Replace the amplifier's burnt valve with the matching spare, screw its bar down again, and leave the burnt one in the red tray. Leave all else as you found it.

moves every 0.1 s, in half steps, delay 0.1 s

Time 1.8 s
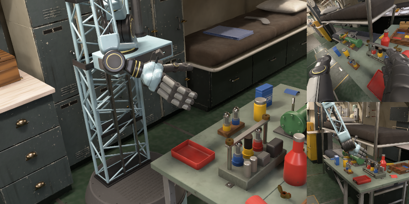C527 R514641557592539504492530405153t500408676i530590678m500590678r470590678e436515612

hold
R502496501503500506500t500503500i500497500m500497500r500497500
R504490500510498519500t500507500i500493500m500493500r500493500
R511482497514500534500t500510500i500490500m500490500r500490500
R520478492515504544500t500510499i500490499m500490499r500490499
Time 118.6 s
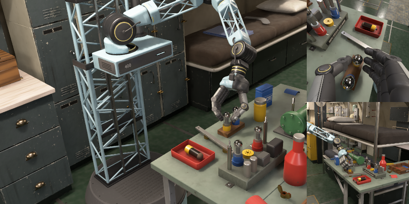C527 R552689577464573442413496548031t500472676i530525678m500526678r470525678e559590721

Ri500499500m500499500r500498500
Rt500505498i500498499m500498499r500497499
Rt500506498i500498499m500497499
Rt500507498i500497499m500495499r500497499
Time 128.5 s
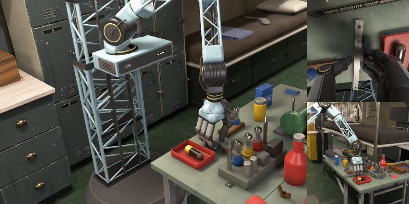C527 R538703557500600500413500450030t500472676i530526678m500525678r470526678e534547633

R499500502
Rt500502500i500498500m500498500r500498500
Rt500505500i500495500m500495500r500495500
Rt500505500i500495500r500495500
Rt500505500i500495500m500495500r500495500
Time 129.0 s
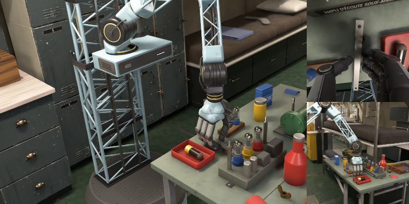C527 R538703557500600500413500450025t500475676i530523678m500523678r470523678e534547633

Rt500505500i500495500m500495500r500495500
Rt500504499i500498500m500498500r500498500
Rt500509497i500496499m500496499r500495499
Rt500512495i500494498m500494498r500494498
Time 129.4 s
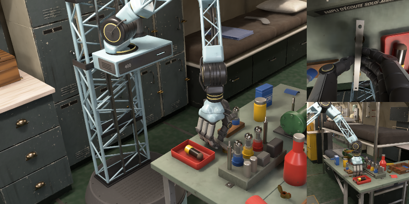C527 R538703557500600500413500450016t500479676i530519678m500518678r470518678e534547633

R500498500t500512495i500493497r500493497
R500492500t500511496i500493497m500493497
R500482500i500493498
R500468500m500493498r500493498
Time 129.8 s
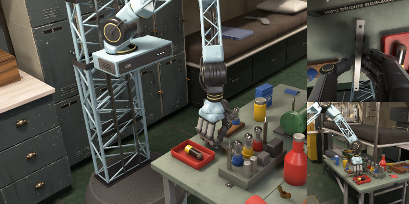C527 R538703557500600500413500450013t500481675i530518678m500517678r470517678e534546634

R502452496500496500500
R506428492500488500500
R510410485500478500500
R518404475500462500500e471460521
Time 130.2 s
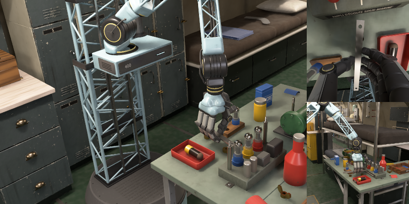C527 R539691556500600500416500445013t500481675i530518678m500517678r470517678e529538638

R524410467500450500500t500510497m500494498r500494498
R530424461500442500500i500494498
R530436461500442500500t500509497r500495498
R527450462499442502500i500495498m500495498
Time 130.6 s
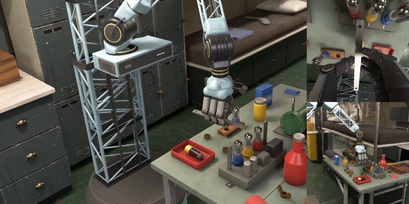C527 R544674549500600500441500419014t500481675i530517678m500517678r470517678e523533638

R530458461500442500500t500508497
R530466461500440500500m500496498
R530470461500440500500i500496498r500496498
R530474461500442500500
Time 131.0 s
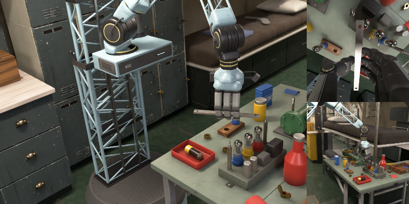C527 R550666541500600500479500402014t500481675i530517678m500518678r470517678e520532633

R530478464500442500500
R529484463500442500500t500510496i500494498m500494498r500494498e494514468
R530488461498442499500t500511496e496516469
R530492461498442499500r500493498e495518466
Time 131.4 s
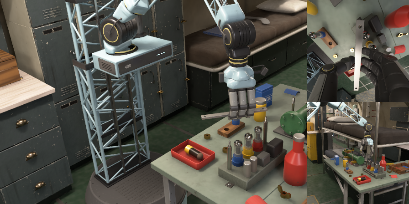C527 R556662534499600500521500402014t500481675i530518677m500518677r470518678e518535626

R529498463500442500500i500493498m500493498e495522463
R525506466501446498500e496524461
R523514469501454498500
R516522479498468499500
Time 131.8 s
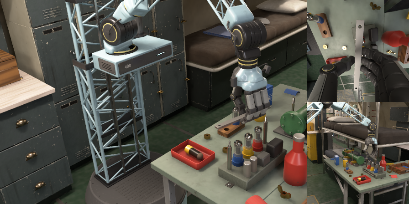C527 R561662527500600500554501416013t500481675i530517678m500517678r470517678e518539620

R509526487498480499500
R505518496t500509496i500495498m500495498r500494498
hold
Rt500509497r500495498
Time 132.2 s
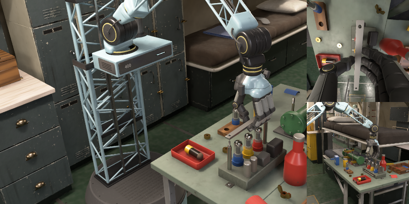C527 R564666524500600500567500426014t500481675i530517678m500517678r470517678e518543616

Rr500494498
Rt500511496i500494498m500494498
hold
R498502499
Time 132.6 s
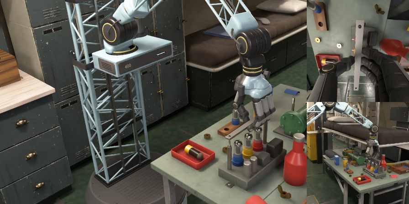C527 R564666524500600500567500426014t500481675i530517678m500517678r470517678e518543616

R497508496t500510496
R498510495
R499508497
R498504499
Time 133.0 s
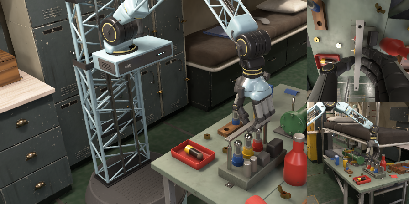C527 R564668523500600500567500426013t500481675i530517678m500517678r470517678e518544615

R497504501
R500506500
R500506500
R500508500
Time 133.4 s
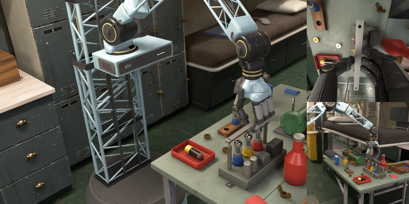C527 R563669523500600500567500426013t500481675i530517678m500517678r470517678e519544615

R498510499
R500514500
R500514500
R500514500
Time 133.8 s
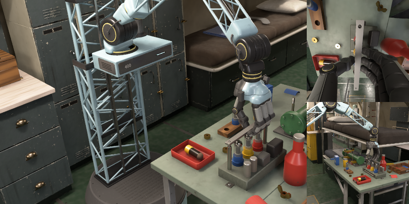C527 R563672523500600500567500426013t500481675i530517678m500517678r470517678e519545614

R500514500
R500510500
hold
hold
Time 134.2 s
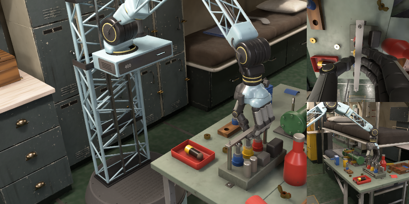C527 R563674523500600500567500426013t500481675i530517678m500517678r470517678e519546613

hold
Rt500508498i500496499m500496499r500495499
R500500500500498500500t500503499i500499499m500498499r500498499
R500500500500500500500t500499500i500501500m500501500r500501500
R500496500
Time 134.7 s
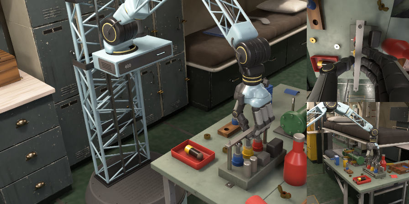C527 R563674523500600500567500426015t500480676i530518678m500518678r470518678e519546613

R500482500t500499500i500501500m500501500r500501500
R497466501500502500500i500501500m500501500r500501500
R493454510500506500500t500497500i500503500m500503500r500503500
R483454523500512500500t500493500i500506500m500507500r500507500
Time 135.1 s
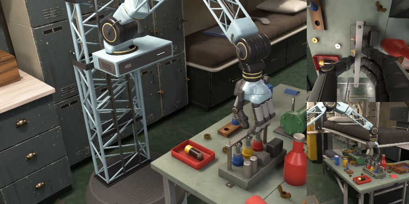C527 R563668524500600500566500425018t500478676i530520678m500520678r470520678e518543615

R472466544500522500500t500493500i500507500m500507500r500508500
R457482563502532501500
R449504579502540501500t500497500
R443520583500546500500e495458561
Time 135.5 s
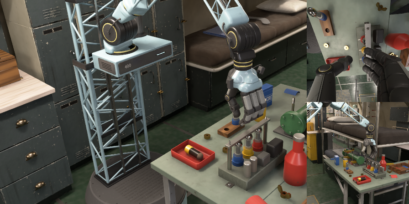C527 R557664533500600500552500415031t500472676i530526678m500526678r470527678e516536622

R443536585500546500500m500501500
R444542584502544501500
R446550580502542501500
R446556576502542501500
